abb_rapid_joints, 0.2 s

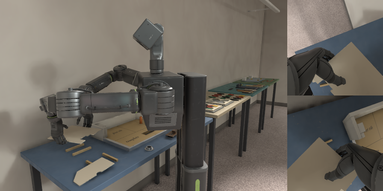R joints 113 64 -124 117 -85 66 -19, 459 -234 136, 27 66 -70, -27 -65 -71, 61, tips 13 3 105, 18 77 106, 3 76 105, -11 77 102, -23 78 91. L joints 91 8 -101 71 -72 71 -53, 517 -99 138, -32 -73 -60, -22 -56 80, 62, tips 13 -2 105, 18 -77 106, 4 -77 105, -10 -77 102, -24 -79 90. Torso joints 766. Base. Camera 195 925 527, -8 -98 -19, -100 9 -2
T_ROB_R: MoveAbsJ [112.6,63.9,-124.3,117.2,-84.6,65.5,-18.8], vmax, fine, tool0;
T_ROB_R: g_MoveTo 61.2;
T_ROB_R: Set_thumb [12.7,2.6,104.9];
T_ROB_R: Set_index [17.6,76.7,105.7];
T_ROB_R: Set_middle [3.4,76.3,105.0];
T_ROB_R: Set_ring [-10.8,76.7,101.6];
T_ROB_R: Set_little [-22.9,77.9,90.7];
T_ROB_L: MoveAbsJ [91.3,7.7,-100.7,70.8,-71.9,71.3,-53.4], vmax, fine, tool0;
T_ROB_L: g_MoveTo 62.3;
T_ROB_L: Set_thumb [12.7,-1.9,104.8];
T_ROB_L: Set_index [17.7,-76.7,105.7];
T_ROB_L: Set_middle [3.5,-77.0,105.4];
T_ROB_L: Set_ring [-10.4,-76.5,101.8];
T_ROB_L: Set_little [-23.7,-78.6,90.1];
Set_torso [766.0];
Set_base [0.0,0.0,0.0];

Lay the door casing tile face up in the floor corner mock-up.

T_ROB_R: MoveAbsJ [112.7,63.9,-124.3,117.3,-84.6,65.6,-18.6], vmax, fine, tool0;
T_ROB_R: g_MoveTo 60.4;
T_ROB_R: Set_thumb [12.8,2.3,105.0];
T_ROB_R: Set_index [17.5,75.6,105.2];
T_ROB_R: Set_middle [3.4,76.1,105.0];
T_ROB_R: Set_ring [-10.8,76.5,102.5];
T_ROB_R: Set_little [-23.0,78.7,90.7];
T_ROB_L: MoveAbsJ [91.3,7.7,-100.7,71.0,-71.9,71.3,-53.3], vmax, fine, tool0;
T_ROB_L: g_MoveTo 61.4;
T_ROB_L: Set_thumb [12.8,-1.9,104.8];
T_ROB_L: Set_index [17.7,-74.7,104.7];
T_ROB_L: Set_middle [3.5,-76.8,105.4];
T_ROB_L: Set_ring [-10.4,-76.0,102.1];
Set_base [-3.0,-7.6,-1.5];
